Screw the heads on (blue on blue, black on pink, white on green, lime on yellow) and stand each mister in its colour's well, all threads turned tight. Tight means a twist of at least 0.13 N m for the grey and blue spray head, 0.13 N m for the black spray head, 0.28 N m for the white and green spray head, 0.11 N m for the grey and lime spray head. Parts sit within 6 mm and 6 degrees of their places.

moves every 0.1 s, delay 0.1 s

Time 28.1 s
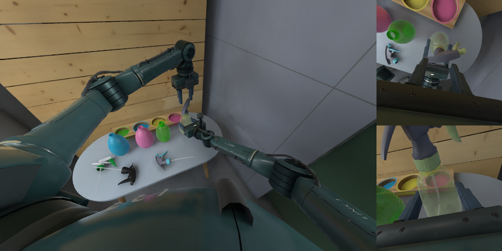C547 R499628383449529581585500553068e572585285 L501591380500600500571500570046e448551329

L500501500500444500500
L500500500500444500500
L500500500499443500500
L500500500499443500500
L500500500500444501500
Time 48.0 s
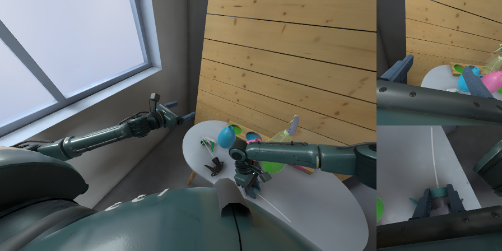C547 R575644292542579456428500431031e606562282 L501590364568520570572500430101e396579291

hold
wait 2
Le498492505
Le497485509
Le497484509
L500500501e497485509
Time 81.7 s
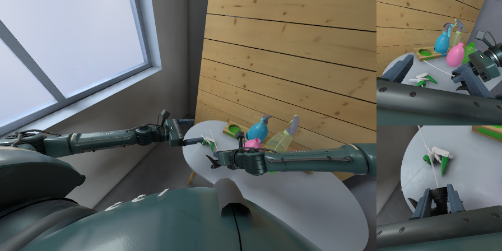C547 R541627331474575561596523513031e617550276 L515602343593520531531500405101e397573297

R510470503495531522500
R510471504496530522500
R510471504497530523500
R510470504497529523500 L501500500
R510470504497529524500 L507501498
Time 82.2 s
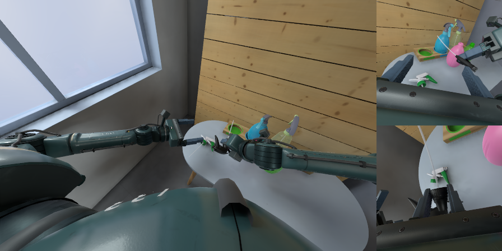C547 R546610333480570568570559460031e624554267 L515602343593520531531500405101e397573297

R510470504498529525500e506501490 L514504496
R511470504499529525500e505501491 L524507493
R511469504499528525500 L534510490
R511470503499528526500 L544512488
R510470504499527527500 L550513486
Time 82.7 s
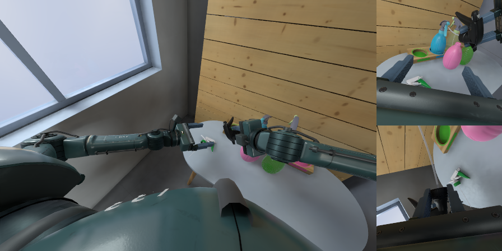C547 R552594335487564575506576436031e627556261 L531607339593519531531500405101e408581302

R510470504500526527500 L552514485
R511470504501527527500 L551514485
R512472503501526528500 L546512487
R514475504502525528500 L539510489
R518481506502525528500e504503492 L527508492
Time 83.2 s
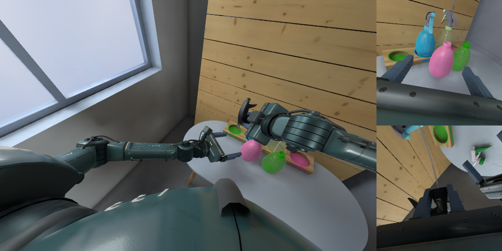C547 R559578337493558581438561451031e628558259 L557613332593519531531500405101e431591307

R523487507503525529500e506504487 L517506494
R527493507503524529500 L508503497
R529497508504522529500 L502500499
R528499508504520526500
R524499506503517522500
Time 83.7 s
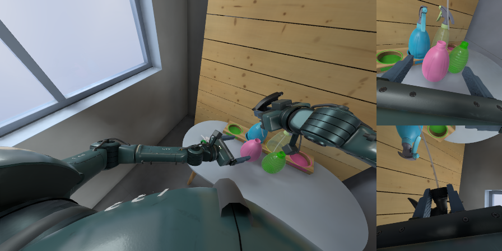C547 R573574341500552585402518489031e631562250 L562614330593520531531500405101e436593306

R517499504503512516500
R510500503502507510500
R505500501501504505500
hold
R500500500
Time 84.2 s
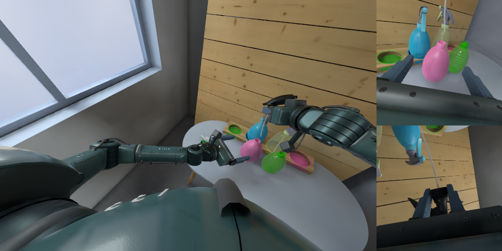C547 R578574342502550587400500503031e632563246 L562614330593520531531500405101e436593306

hold
R499501500 L501501500
R499504500 L505505502499500501500
R499509500 L510511503499500503500
R499514500 L518518505499500505500
R499518498 L526522507498500506500
R501523496 L530522509498500505500
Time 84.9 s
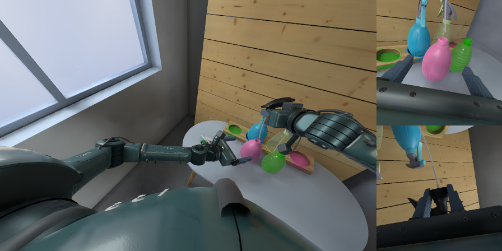C547 R578578342502550587400500503031e631566245 L568621332592525530531500405101e446592309

R503527494 L530518509499500503500
R504532493e502506486 L527513508
R504536492e501506486 L523508508
R503537493 L515505506
R503535495 L509503503500500500495
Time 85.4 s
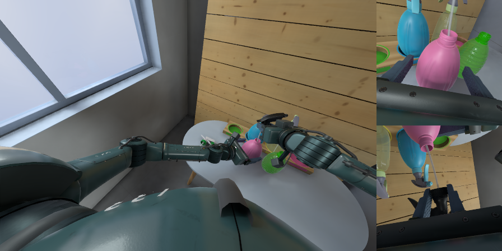C547 R579595339502550587400500503031e631570238 L583628337591529530531500405101e461592308

R502527497
R500517498 L501500500500500500495
R500508499
L500500500500500500495
hold
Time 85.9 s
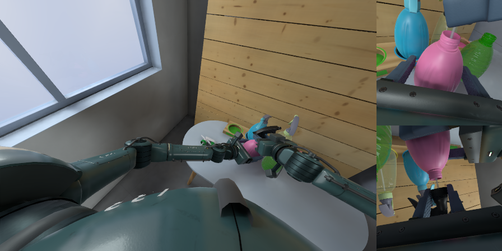C547 R580606338502550587400500503031e630573236 L584629337591529530531500405087e462593307

L500500500500500500495
hold
hold
R500501500 L500500500500500500495
R500502500
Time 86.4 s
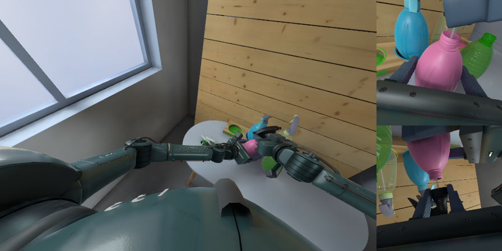C547 R580606338502550587400500503031e630573236 L584629337591529530531500405084e463593307

R500504500 L500500500500500500505
R500505500
R500506500 L500500500500500500505
R500506500
R500506500
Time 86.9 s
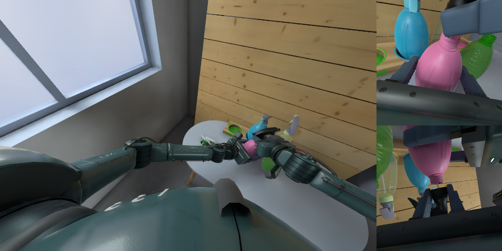C547 R580609338502550587400500503031e630575235 L584629337591529530531500405082e463593307

R500505500
R500505500
R500505500 L500500500500500500505
R500505500
R500506500
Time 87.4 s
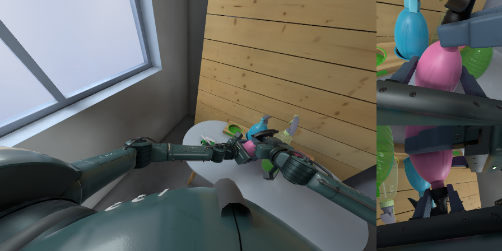C547 R580611338502550587400500503031e629576235 L584629337591529530531500405082e463593307

R500506500
R500505500
R500500500
hold
R500500500
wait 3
R500500500500500500519
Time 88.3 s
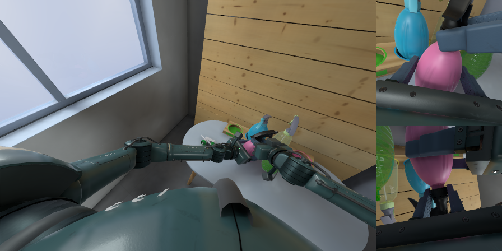C547 R580612338503549587400500503031e629576235 L584629337591529530531500405082e463593307

hold
hold
hold
hold
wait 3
R500500498
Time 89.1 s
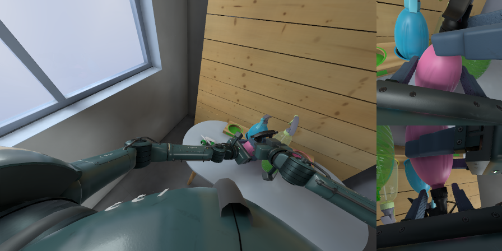C547 R580612338503549587400500503050e629576235 L584629337591529530531500405082e463592308

R500500494
R500497488499499499500
R500492482498499498500
R499488479496497496500
R499483479493493491500
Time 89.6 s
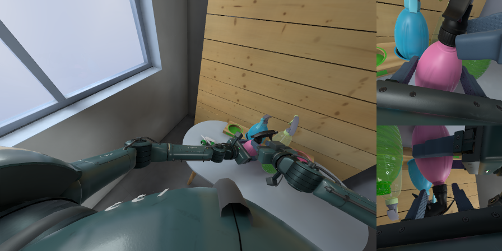C547 R580609330502552585400503500050e631572231 L584629337591529530531500405082e463593308

R500480483488489486500
R500479490483485481500
R500478496480481479500
R499479498478477479500
R499481500478475480500
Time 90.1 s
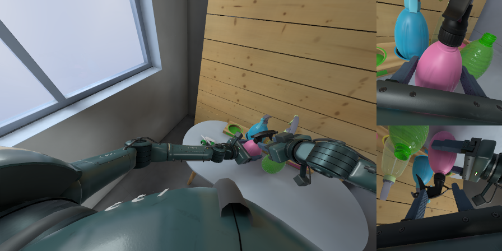C547 R580598325501576565412532465050e635560238 L584629337591529530531500405082e463593307

R499483502478473482500
R499488505478472484500
R500492508478471486500
R500496512478469489500
R500499516479468492500
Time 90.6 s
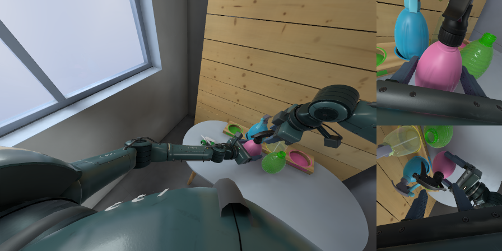C547 R580591329500596529456526414050e630553258 L584629337591529530531500405082e463593307

R500502516481471494500
R500503515484475496500
R501502512487480497500
R501502507492487498500
R500502504496492500500
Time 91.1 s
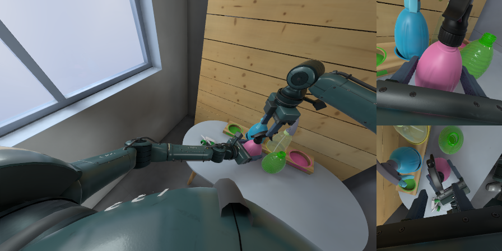C547 R580592336500600501498501400050e620550273 L584629337591529530531500405082e463593307

hold
hold
hold
R501505500500500499496
R501511500
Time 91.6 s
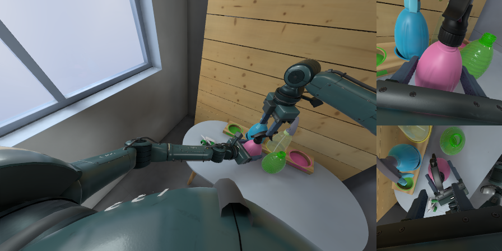C547 R580593336500600500501500400049e619550273 L584629337591529530531500405082e463593307

R500518500500500500500
R500521501
R501518500e501504498
R500512500500500500460
R500506500500500500460
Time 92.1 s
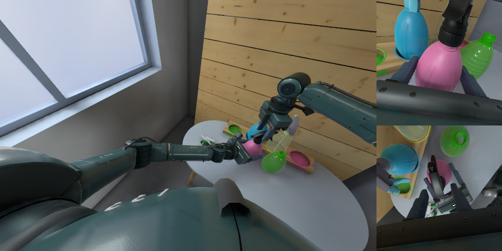C547 R580602336501600500501500400038e620553273 L584628337591529530531500405082e462592308

R500502500500500500462
hold
hold
hold
R500499500500504500500
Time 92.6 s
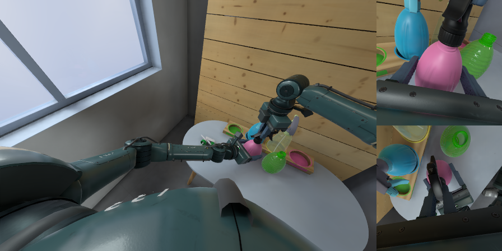C547 R580603336501600500501500400014e619553273 L584628337591529530531500405082e462592308

R500500500500524500500
R500500500500545500500
R499500501500555500500
R499500501500557500500
R500500500501557500500e500502499
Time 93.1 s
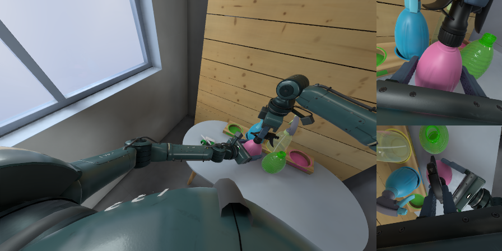C547 R580603336500600499430500429014e619556273 L584628337591529530531500405082e462592308

R500500500501557500500
R500500500500558500500
R500500501500556500500
R500500501501557500500e500503499
R500500500501557499500
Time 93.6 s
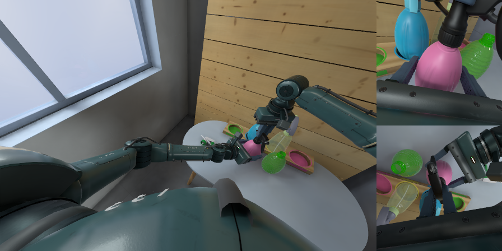C547 R580603336499600499404500528014e618558272 L584629337591529530531500405082e463593307

R501500500500557499500
R501500501500557500500
R501500501500558500500
R500500500500557499500e499504500
R500500500500557499500
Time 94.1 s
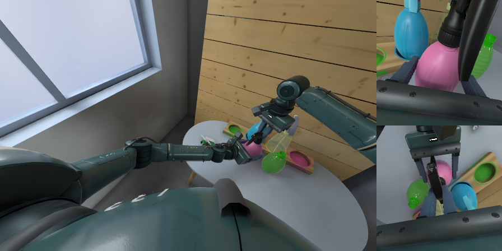C547 R580603336499600500479500598014e617561272 L584629337591529530531500405082e463593307

R500500500500557499500
R500500500500556499500
R500500500500553499511e498504500
R500500500500533499500
hold
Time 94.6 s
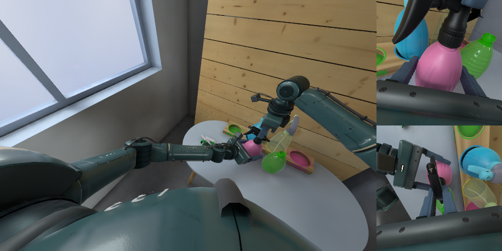C547 R580603336500600501566500575023e616564272 L584629337591529530531500405082e462593307

hold
R500499500500500500521
R500490500
R500481500500498500500
R500479500500486500500
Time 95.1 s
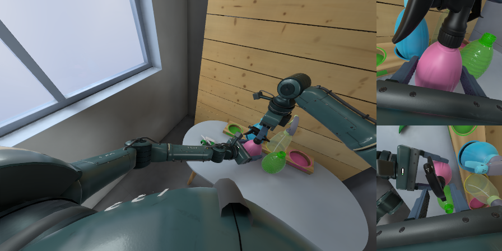C547 R580599336500600501566500575046e616563273 L584629337591529530531500405082e462593307

R500482500500472500500
R500488500499458500500e505480502
R500495500499448500500e506481500
R501498500500445501500e504490499
R500500500500443501500
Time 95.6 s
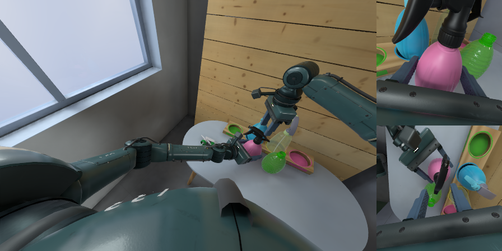C547 R580594336500600500491500600046e618555274 L584629337591529530531500405082e463593307

R500500500500444500500
R500500500500444500500
R500500500500443500500
R500500500500443500500
R500500500500443500500e502494499
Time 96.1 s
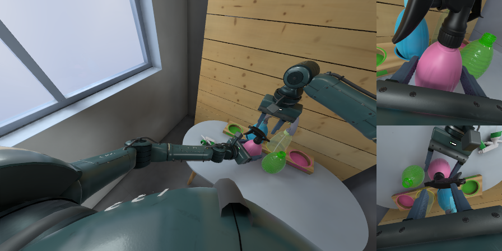C547 R580593336500600500408500540046e619554274 L584629337591529530531500405082e462593307

R500500500500444500500
R500500500500443500500
R500500500500444500500
R501500500500444500500
R500500500500443500500e502494499
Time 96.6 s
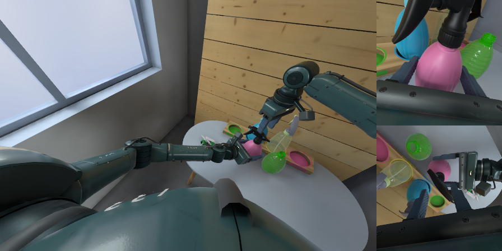C547 R580594336500600500421500439046e619552273 L584629337591529530531500405082e463593307

R500500500500444500500
R500500500500444500500
R500500500500444500500
R500500500500444500500
R500500500500443500500
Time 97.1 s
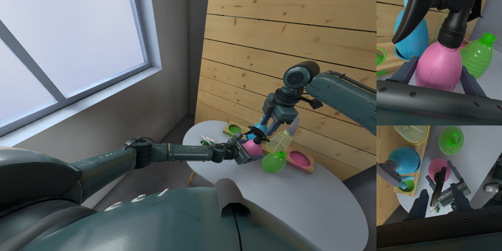C547 R580594336500600500516500401046e620550273 L584629337591529530531500405082e463593307

R500500500500443500500e501494500
R500500500500443500500
R500500500500443500500
R500500500500443500500
R500500500500444500500
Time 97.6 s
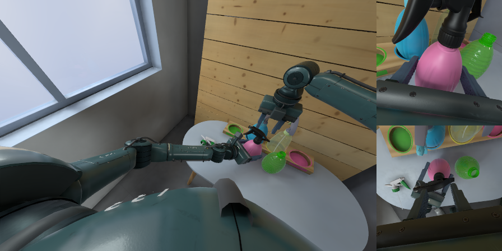C547 R580594336500600500594500467046e620548273 L584629337591529530531500405082e462593307

R500503500500443500500
R500507500500447500500
R500513500500467500500e501503498
R500518500500489500494e500505499
R500519500e500506499
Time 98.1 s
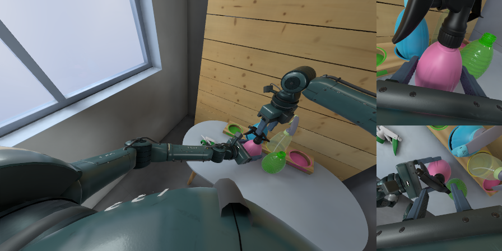C547 R580599336500600500592500538043e620550273 L584629337591529530531500405082e463593307

R500516500500500500460
R500509500500500500460
hold
hold
hold
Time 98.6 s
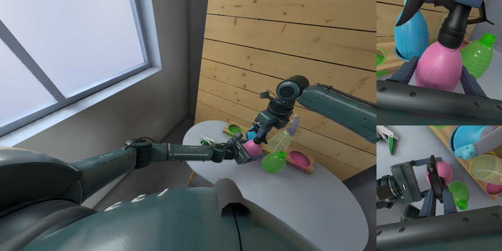C547 R580603336500600500592500538014e620551273 L584628337591529530531500405082e462592308

hold
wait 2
R500500500500523500500
R500500500500545500500
R500500500500553500500
R500500500500552500500
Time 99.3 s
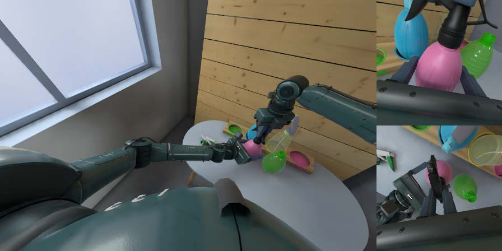C547 R580603336500600500599500485014e620553272 L584628337591529530531500405082e462592308

R500500500500552500500e499501501
R500500500500553500500
R500500500500554500500
R500500500500553500500
R500500500500552499500
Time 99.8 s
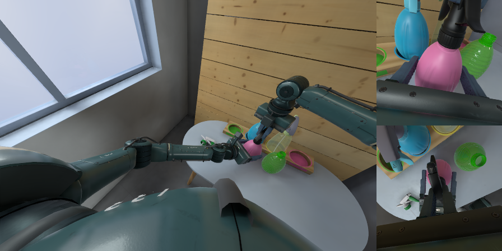C547 R580603336500600500541500409014e619555272 L584629337591529530531500405082e463593307

R500500500500553499500e499501501
R500500500500554500500
R500500500500553500500
R500500501500553500500
R500500500500552500500
